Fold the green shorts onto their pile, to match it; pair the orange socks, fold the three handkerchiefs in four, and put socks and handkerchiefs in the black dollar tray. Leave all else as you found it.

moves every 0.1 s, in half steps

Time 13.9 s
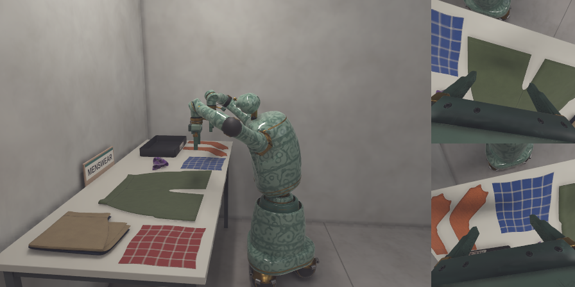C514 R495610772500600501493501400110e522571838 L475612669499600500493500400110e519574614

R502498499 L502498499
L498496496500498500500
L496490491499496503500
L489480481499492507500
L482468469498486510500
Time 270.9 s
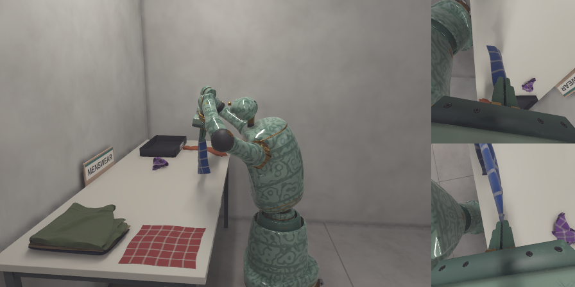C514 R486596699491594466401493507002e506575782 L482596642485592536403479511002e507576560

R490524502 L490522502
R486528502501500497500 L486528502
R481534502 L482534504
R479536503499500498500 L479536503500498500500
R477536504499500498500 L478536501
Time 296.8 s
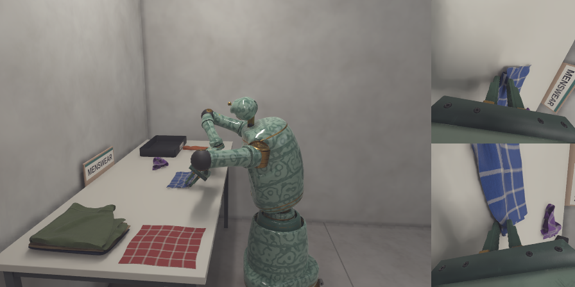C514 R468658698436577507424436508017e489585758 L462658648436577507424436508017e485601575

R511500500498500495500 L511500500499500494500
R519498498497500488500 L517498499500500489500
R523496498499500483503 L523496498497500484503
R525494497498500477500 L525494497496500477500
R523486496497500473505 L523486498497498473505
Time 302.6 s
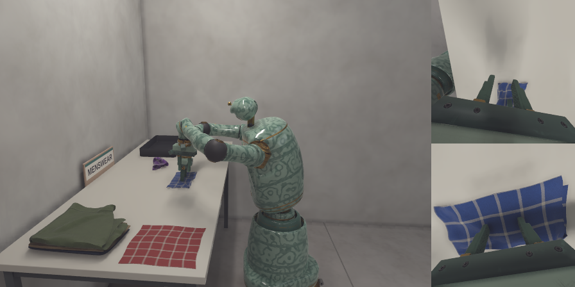C514 R456660673491600501511500599062e483603742 L461630622494600501403494524037e500587560

R501506502
R501506502
R500506500
R500508500
hold
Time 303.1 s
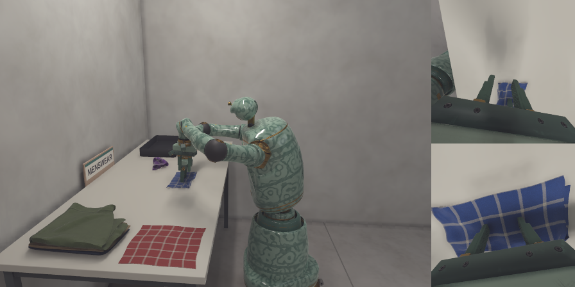C514 R456661673491600501511500599062e482604742 L461630622494600501403494524037e500587560

hold
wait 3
R500506500500500500495
hold
hold
hold
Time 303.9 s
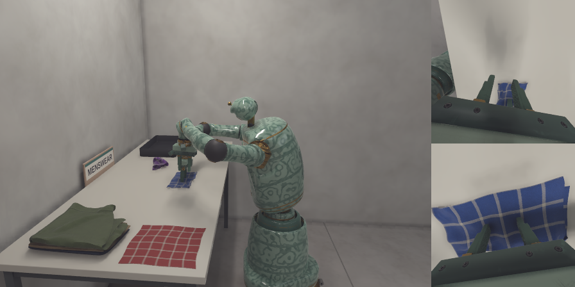C514 R456661673491600501511500599057e482604742 L461630622494600501403494524037e500587560

R501506502500500500494
hold
hold
R502508499
R502508499500500500495
L500500500
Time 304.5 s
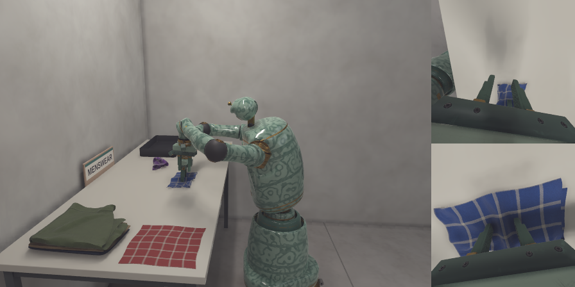C514 R456661673491600501511500599046e482604742 L461630622494600501403494524037e500587560

R501506502
hold
R501508502500500500494
hold
hold
R502506499
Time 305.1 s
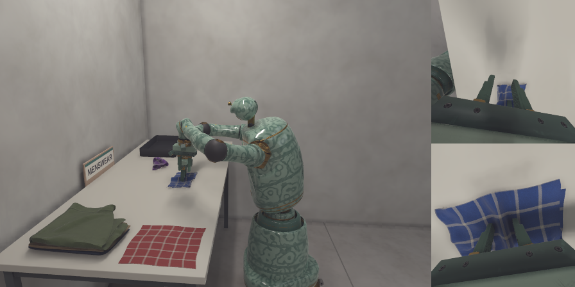C514 R456661673491600501511500599040e482604742 L461630622494600501403494524037e500587560

R502506499500500500495
hold
R501508502
hold
R501506502500500500495
hold
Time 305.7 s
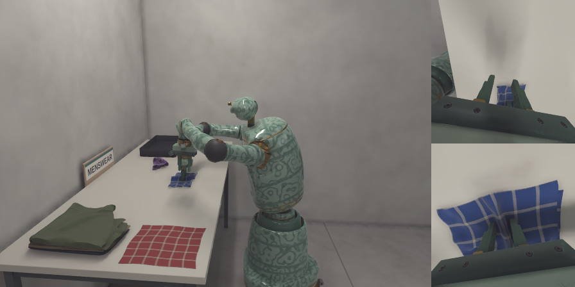C514 R456661673491600501511500599031e482604742 L461630622494600501403494524037e500587560

hold
R500508500
R500508500500500500494
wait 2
R503506501
R503506501500500500494
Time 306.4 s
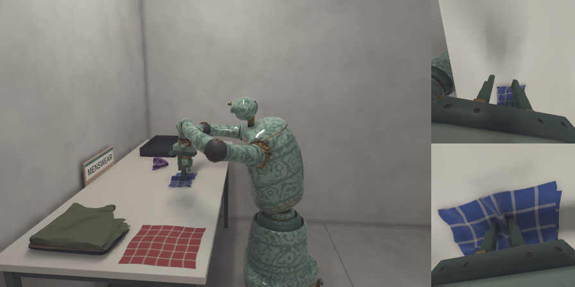C514 R456661673491600501511500599019e482604742 L461630622494600501403494524037e500587560

hold
R500508500
hold
R500506500500500500495
hold
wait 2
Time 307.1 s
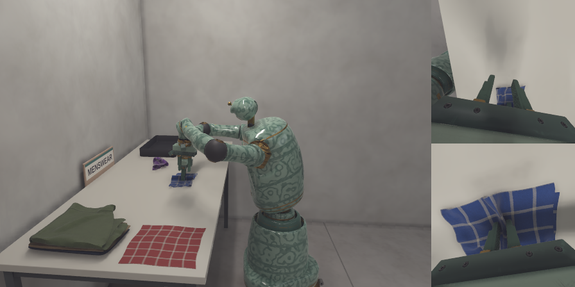C514 R456661673491600501511500599015e482604742 L461630622494600501403494524037e500587560

R501508502500500500495
hold
hold
hold
R502506499500500500497
hold
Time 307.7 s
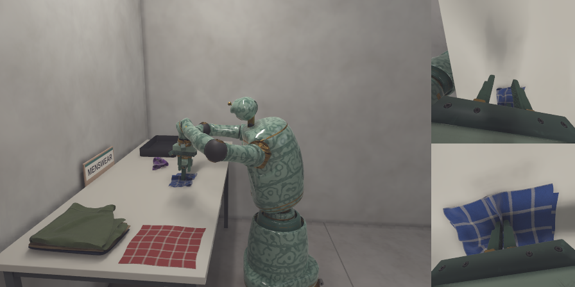C514 R456661673491600501511500599005e482604742 L461630622494600501403494524037e500587560

R501508502500500500503
hold
R503508501500500500495
hold
hold
R501506502
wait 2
R503508501
hold
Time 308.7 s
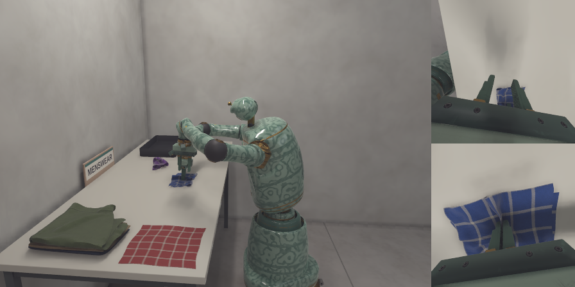C514 R455661673491600501511500599003e482604742 L461630622494600501403494524037e500587560

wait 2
R500500500
R501498502
R501488502
R503476501
R502468499
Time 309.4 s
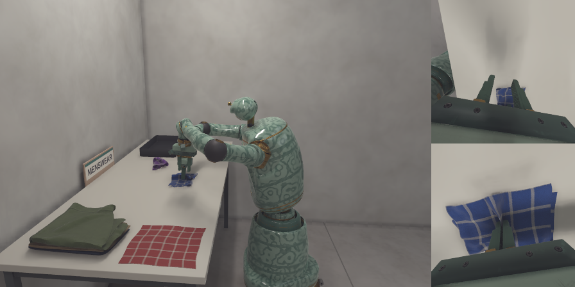C514 R456659673491600501511500599003e483602742 L461630622494600501403494524037e500587560

R500466500
R500464500
R500464500
R502466499
R502466499
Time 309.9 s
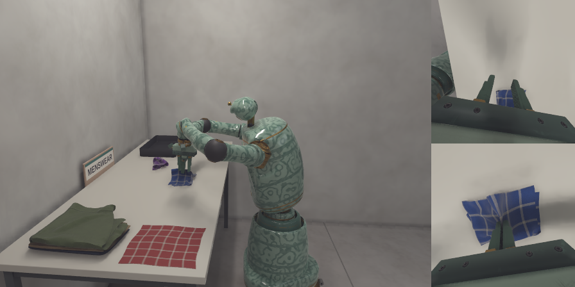C514 R455650673491600501511500599003e483597742 L461630622494600501403494524037e500587560

R502468499
R500472500
R500478500
R500486500
R502492499
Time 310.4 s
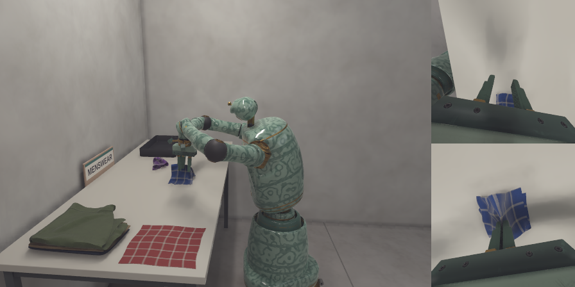C514 R455643673491600501511500599003e484593742 L461630622494600501403494524037e500587560

hold
hold
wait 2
R500496500
R500490500
R502482499
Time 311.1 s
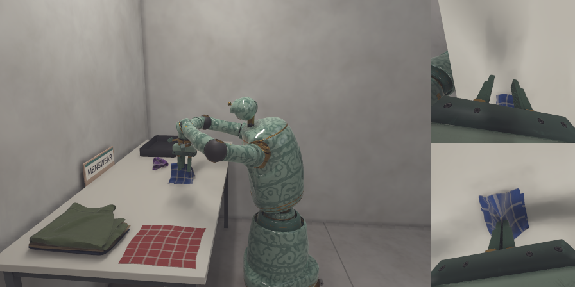C514 R455642673491600501511500599003e484592741 L461630622494600501403494524037e500587560

R503474501
R501466502
R500458500
R502454499
R502456499
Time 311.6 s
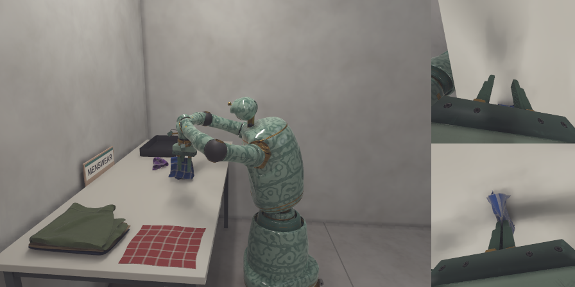C514 R456632673491600501511500599003e486586741 L461630622494600501403494524037e500587560

R501458502
R501460502
R500464504499498503500
R497466508500498504500
R495470518
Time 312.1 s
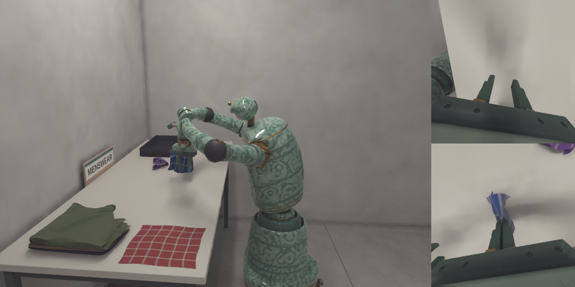C514 R455623674489599501510500600003e488580741 L461630622494600501403494524037e500587560

R494470525501498502500
R493472534501498502500
R491472539502498504500
R490476542
R490480542501498502500
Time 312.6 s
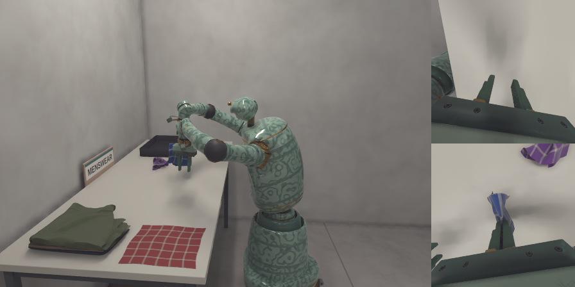C514 R452616684487599501508500600003e490576747 L461630622494600501403494524037e500587560

R490484537501498502500
R492488532501498502500
R496492521
R499496513
hold
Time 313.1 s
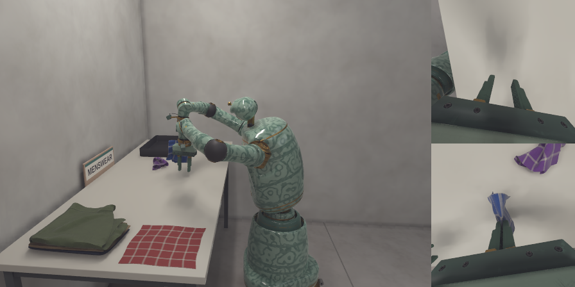C514 R451614690486599501507500600003e492574752 L461630622494600501403494524037e500587560

R499498503
hold
hold
hold
hold
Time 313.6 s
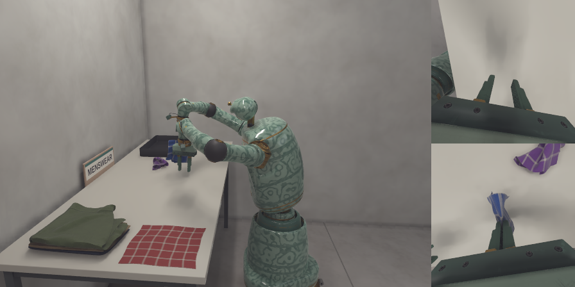C514 R451614690486599501507500600003e492574752 L461630622494600501403494524037e500587560

hold
hold
hold
hold
hold
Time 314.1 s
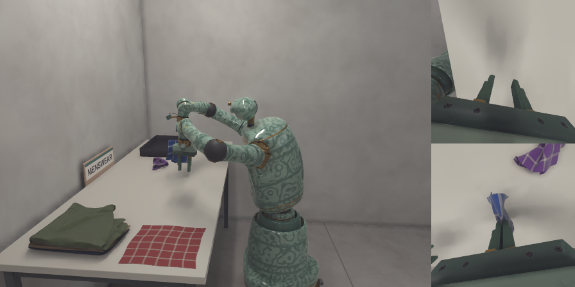C514 R451614690486599501507500600003e492574752 L461630622494600501403494524037e500587560

hold
hold
hold
hold
hold
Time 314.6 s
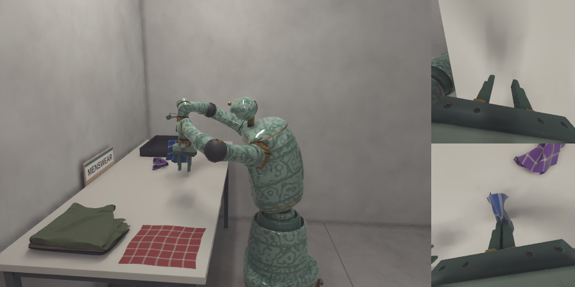C514 R451614690486599501507500600003e492574752 L461630622494600501403494524037e500587560

hold
hold
hold
hold
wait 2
B501498500
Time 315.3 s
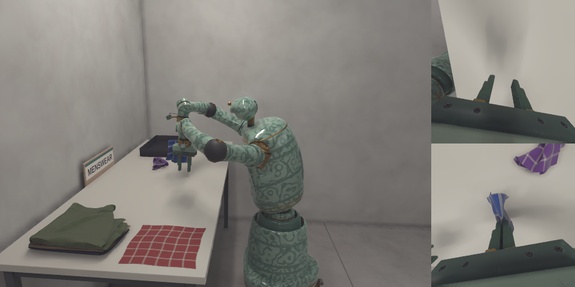C514 R451614690486599501507500600003e492574752 L461630622494600501403494524037e500587560

B503490498
B505479496
B508466494
R502498505 B511456492
B514448491
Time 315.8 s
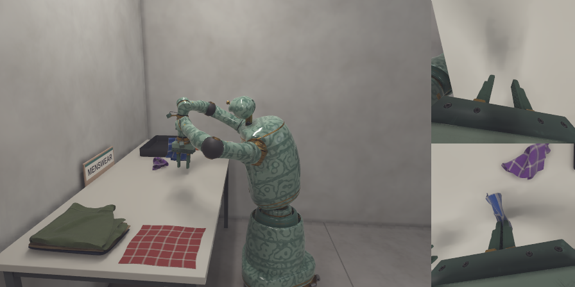C514 R449614706486599502509499600003e491574767 L458630637494600502404494526037e496587575

B516441490
B516437489
B516436488
B516437488
B516440489
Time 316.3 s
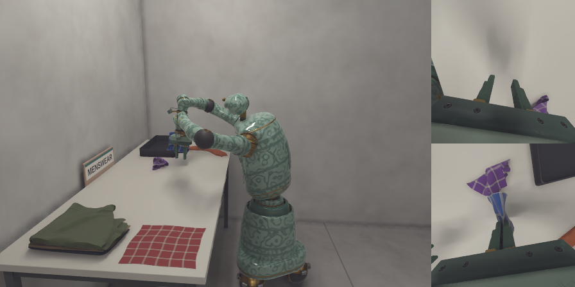C514 R445614745486599502513500599003e489574805 L451630676494600502405494530037e486587613

B514445491
B512453492
B509463493
B507475495
B504487498
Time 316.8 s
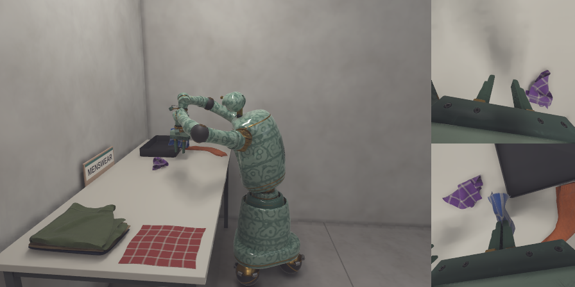C514 R443614773487599502515500599003e489574831 L447630704494600501405494532037e481587639

hold
hold
hold
hold
hold
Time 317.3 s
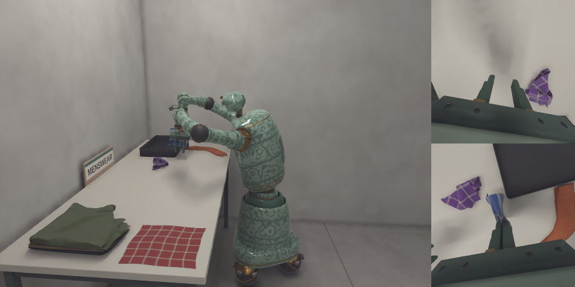C514 R442614773487599502515500599003e489574832 L446630704494600502406494532037e481587640

hold
hold
R497498503
R492498506
R483498510499500503500
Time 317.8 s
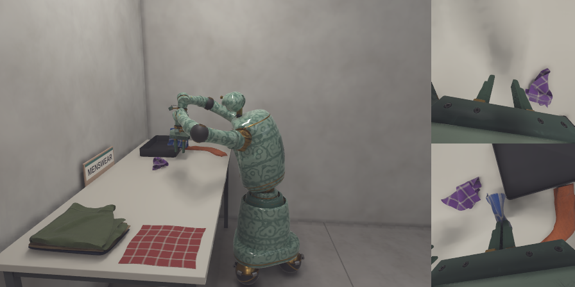C514 R441614774487599502515500599003e489574832 L446630704494600502406494532037e481587640

R476500515
R466500522497498503500
R460500527497498503500
R456500529498498505500
R456500529498498505500
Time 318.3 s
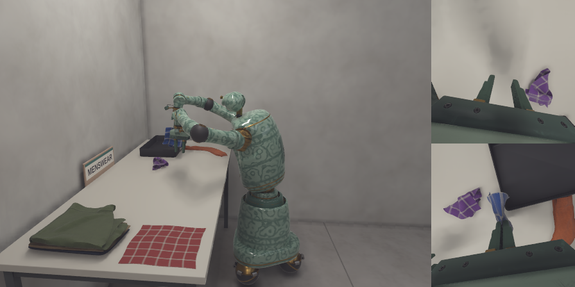C514 R432614780484599500514502599003e488576832 L446630704494600502406494532037e481587640

R460500527498498505500
R461500526498498505500
R463500525496496506500
R467502524
R470502522497498503500
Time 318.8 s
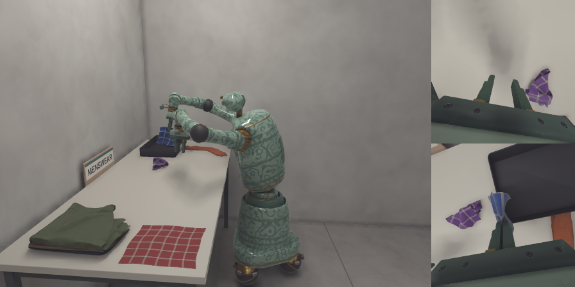C514 R421615786480598497512506599003e487578832 L446630704494600502406494532037e481587640

R471504519495498504500
R476510520492500506500
R478520519489500505500
R481532515486500504500
R483538512488500503500
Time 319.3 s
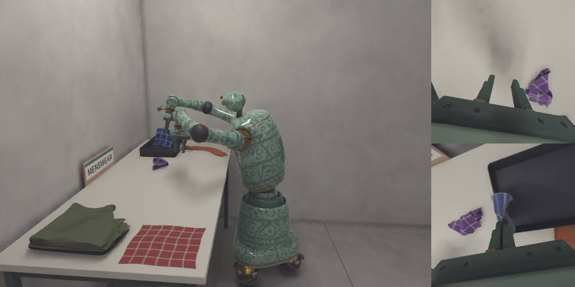C514 R415619791477597489510514598003e486584836 L446630704494600502406494532037e481587640

R489538509490500502500
R493530508492500501500
R495520504495500502500
R497512503496500502500
hold
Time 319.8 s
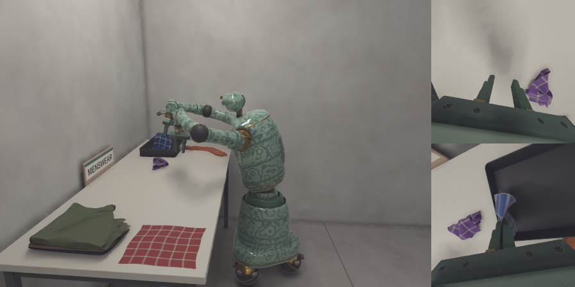C514 R412626793475595483510520597003e486590840 L446630704494600502405494532037e481587640

hold
hold
hold
R502498499
hold
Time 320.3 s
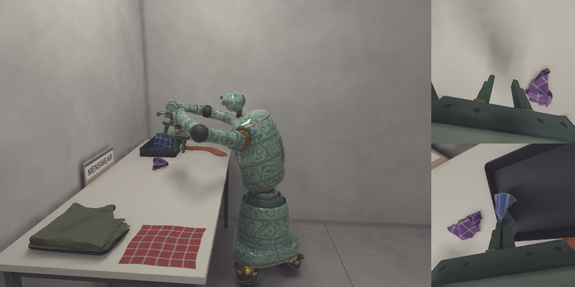C514 R412627793476595482510521597003e486590840 L446630704494600502406494532037e481587640

hold
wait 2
R502500499498500501500
R503504501
R502510504496500500500
R502514504496500500500
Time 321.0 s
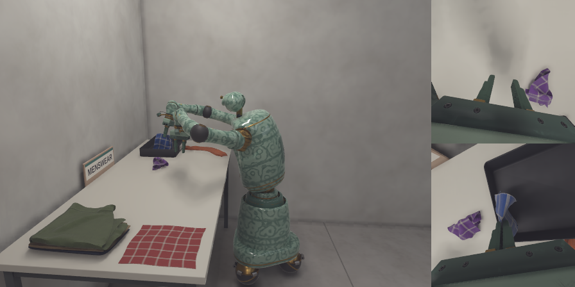C514 R412628793476595480510523597003e486591841 L446630704494600502406494532037e481587640

R502518505494500501500
R503522507492500501500
R505522511490500502500
R504524514492500501500
R503522516491500500500
